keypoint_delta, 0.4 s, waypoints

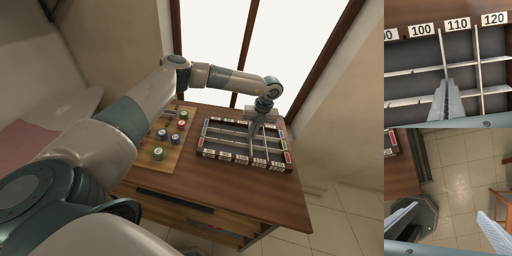R 516 293 67, 0 100 0, 82 0 -57, 128. L 279 526 486, 0 100 0, 97 0 -23, 3. Base. Head 35 43. Camera 576, 0 69 72, 100 0 0

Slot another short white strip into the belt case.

R500500500500500500500500500 L500519500496500502504500499 B500500500
